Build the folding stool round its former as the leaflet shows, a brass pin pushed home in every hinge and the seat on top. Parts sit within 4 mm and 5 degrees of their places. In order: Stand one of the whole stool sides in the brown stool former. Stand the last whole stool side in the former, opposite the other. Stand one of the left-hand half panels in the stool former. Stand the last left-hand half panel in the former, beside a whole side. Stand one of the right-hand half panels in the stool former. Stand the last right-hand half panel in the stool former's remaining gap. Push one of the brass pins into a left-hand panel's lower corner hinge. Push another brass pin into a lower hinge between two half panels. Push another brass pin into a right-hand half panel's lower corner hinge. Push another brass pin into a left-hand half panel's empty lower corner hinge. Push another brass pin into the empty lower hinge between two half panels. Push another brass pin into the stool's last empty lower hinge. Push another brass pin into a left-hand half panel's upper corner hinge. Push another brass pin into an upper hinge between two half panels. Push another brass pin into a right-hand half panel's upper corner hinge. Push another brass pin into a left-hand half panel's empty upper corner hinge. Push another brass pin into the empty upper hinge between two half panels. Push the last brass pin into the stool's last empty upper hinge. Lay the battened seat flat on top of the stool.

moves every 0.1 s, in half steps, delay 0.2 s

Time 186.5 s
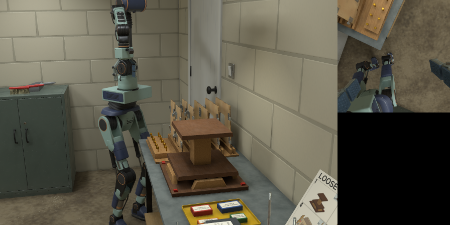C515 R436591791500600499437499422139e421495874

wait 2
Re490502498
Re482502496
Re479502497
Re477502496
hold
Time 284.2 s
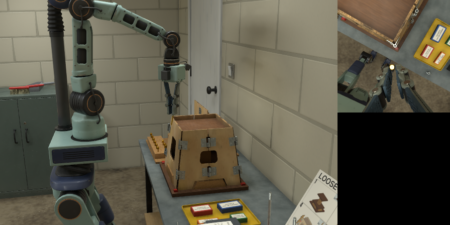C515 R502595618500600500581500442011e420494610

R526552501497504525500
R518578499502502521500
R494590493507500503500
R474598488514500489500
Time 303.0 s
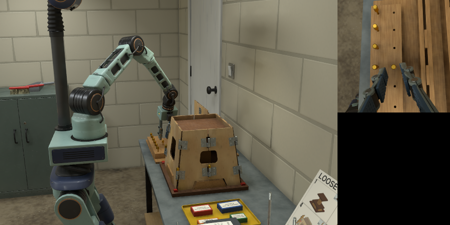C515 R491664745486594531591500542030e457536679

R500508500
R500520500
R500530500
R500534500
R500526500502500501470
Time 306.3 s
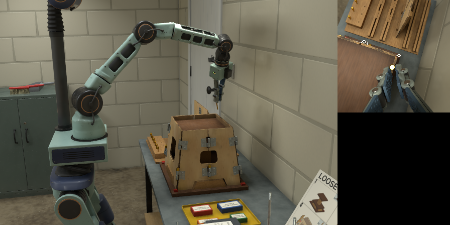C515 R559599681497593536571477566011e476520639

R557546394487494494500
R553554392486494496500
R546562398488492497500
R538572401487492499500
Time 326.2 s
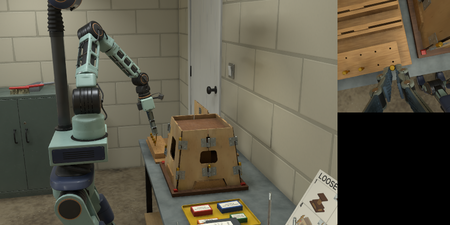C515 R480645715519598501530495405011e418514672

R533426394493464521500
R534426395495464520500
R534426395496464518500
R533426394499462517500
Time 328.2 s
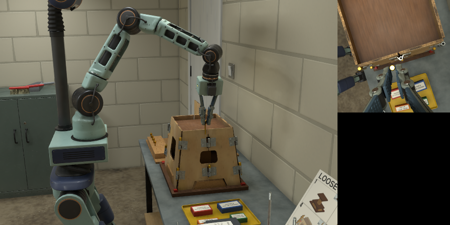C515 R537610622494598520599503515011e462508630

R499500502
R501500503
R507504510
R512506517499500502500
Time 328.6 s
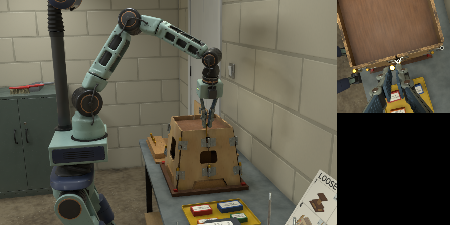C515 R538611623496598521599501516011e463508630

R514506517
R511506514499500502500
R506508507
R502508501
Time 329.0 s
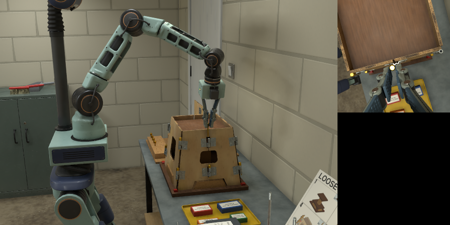C515 R540612625495598521599502516011e465510631

R501508498
R499510497
hold
hold
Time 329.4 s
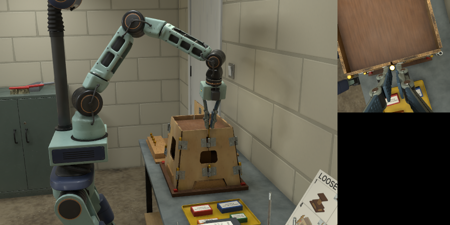C515 R541614626495598521599502516011e466511632

hold
R498508499
R496514498
R497516497
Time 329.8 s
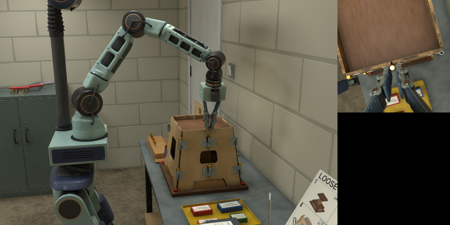C515 R541615626495598521599502516011e466511632

R499512497
R501514498
R501514498
R500510500
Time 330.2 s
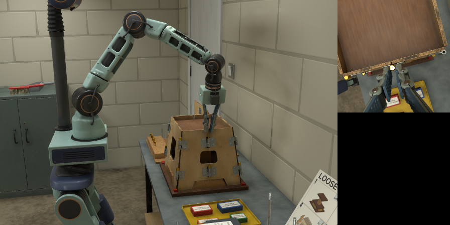C515 R540618625495598521599502516011e467511632

hold
hold
hold
R501510498
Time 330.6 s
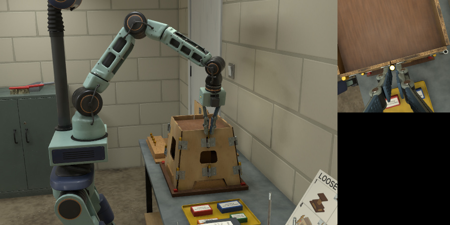C515 R540620625495598520599502516011e468512632

R502520496
R502522496
R499520497
R499516497
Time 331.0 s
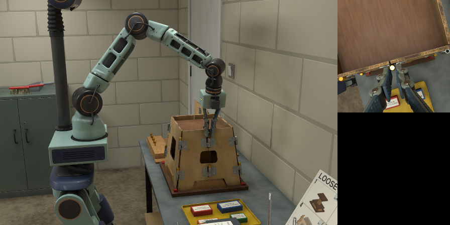C515 R541623625495598521599502516011e469513632

R501510498498500499510
R500504500500500500509
R500502500
hold
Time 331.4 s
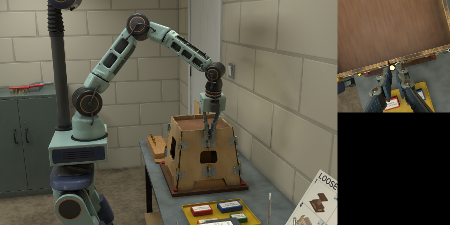C515 R540626625495598520599502516015e470514632

R501496498
R500474491e490494502
R497446488500498500500
R479426508501496498500
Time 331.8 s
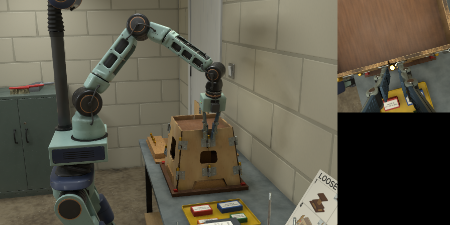C515 R540624624495598521599502516020e470513632

R459420536503494499500
R443434573505492502500
R438458599506492505500
R437480614506492505500
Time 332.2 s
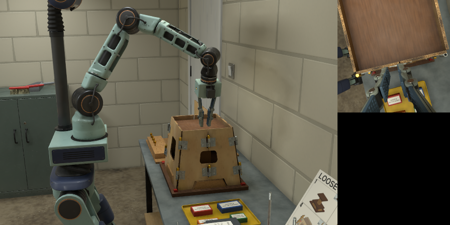C515 R533608631495597522598501520020e457505630

R438494617506490505503e456484515
R441502620509490504500e467490520
R444506619509492504504
R442510619506492505500
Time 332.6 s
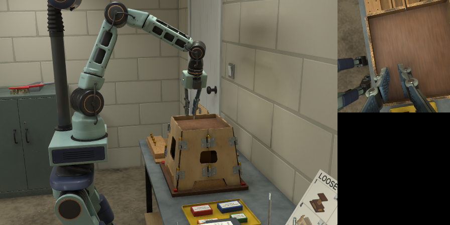C515 R520606657490596527596502527023e446501633

R440512618507492503500
R440516618507492503500
R441518616505492502503
R444532615504494502500
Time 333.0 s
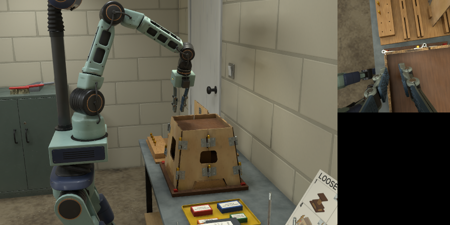C515 R508608679487594530595503532025e443500636

R447546612504494500500e498516548
R454566602
R460580594503496499500
R468590586501496498500
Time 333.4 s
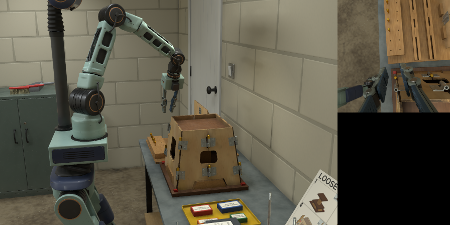C515 R496616704484594531593503537028e442503644

R469596583501496498503
R468600584502498496500
R467598582502498496500e511556573
R467594582502498496500
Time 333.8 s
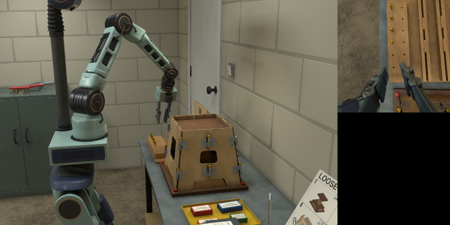C515 R487639726484594531592503540031e448514662

R468594580502498495500
R478584558
R487570534
R496538514
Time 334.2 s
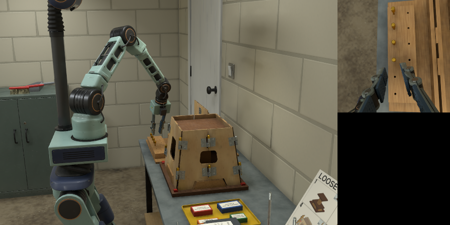C515 R480659742485594530591501541031e450528677

R500512504
hold
hold
hold
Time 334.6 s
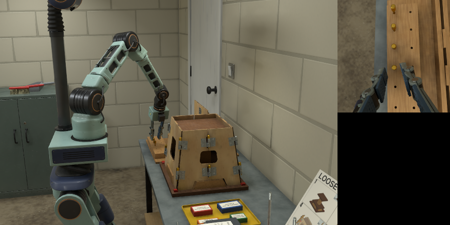C515 R479664744486594531591500541031e451531679

hold
R501514498
R501528498
R503534499
R503532499500500500469
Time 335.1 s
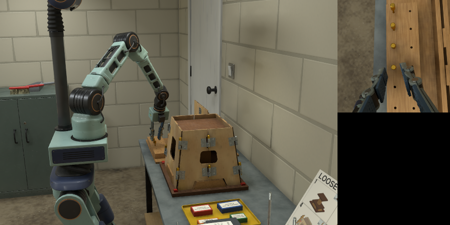C515 R480666743486594531591500541031e452532679

R500520500
hold
hold
hold
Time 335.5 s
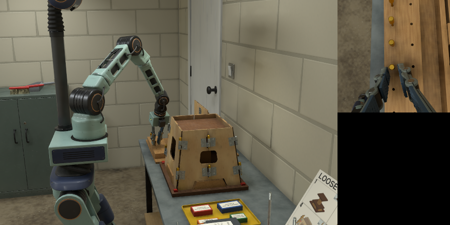C515 R480671743486594531591500541015e454535680

hold
R500494500
R500466500e483478494
R503434497e472460483
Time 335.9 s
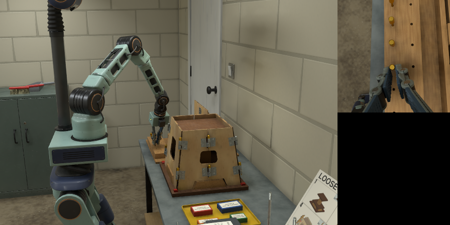C515 R480671743486594531591500541011e454535680

R514412478501496503500e480448467
R531402457500492504500
R547400440502488505500
R556404429502486505500
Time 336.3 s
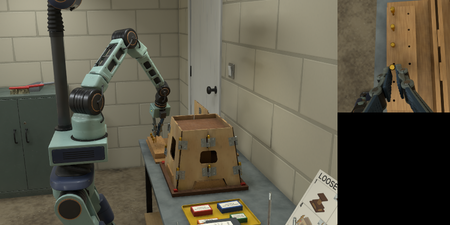C515 R482656740485594532590500543011e450528676

R563402428502486505500
R565404433501486503500
R569402435502488501500e505474454
R571404436503488499500e506478459
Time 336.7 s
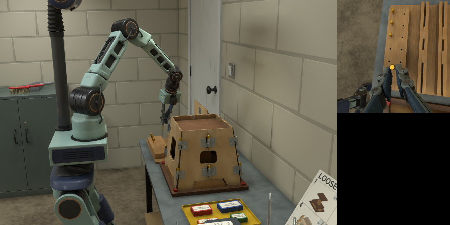C515 R494634726479592532586501551011e453517663

R572406434503488497500e509482460
R576410429502490496500
R578422421500490496500
R578432415498488495500
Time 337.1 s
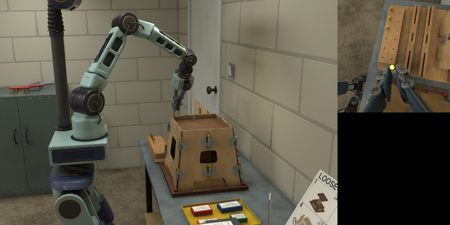C515 R512611709478592532581498559011e455511651

R579444404496488494500
R577458397494490495500
R574468391491492496500
R571476387487492494500e534516483
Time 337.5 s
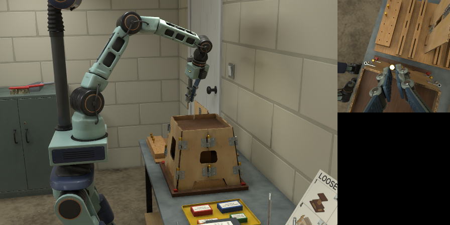C515 R527599691480594529576496565011e459511645

R568482384485492493500e533518486
R567488381485492493500e537520482
R564494382485492493500e540524479
R567500381484494493500
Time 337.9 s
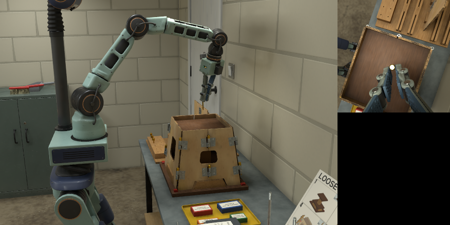C515 R542594666482597519572499570011e467514641

R570510385485492493500
R572522390487490494500
R576546409495486496500
R574568435502484496500
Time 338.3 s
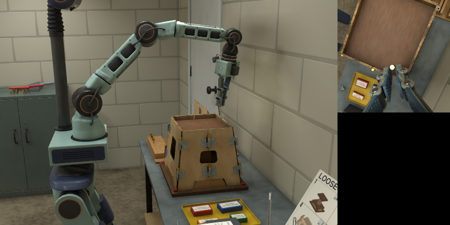C515 R559596638486599507567505574011e481524633

R553578469505486498500
R528570497507490499500
R509542509505494498500
hold
